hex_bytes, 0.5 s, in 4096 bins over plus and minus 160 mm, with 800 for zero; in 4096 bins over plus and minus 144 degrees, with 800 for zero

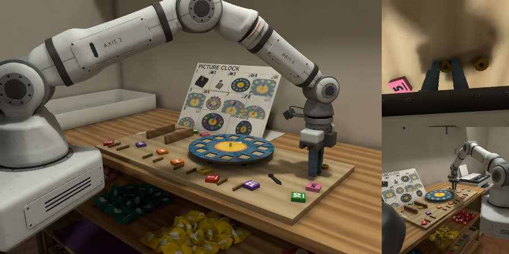R 326 371 857, 1 100 0, 68 -1 73, 20. Base. Camera 1201, -1 27 96, 100 3 0

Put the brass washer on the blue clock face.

8D57F247B8008007F2E91800800800
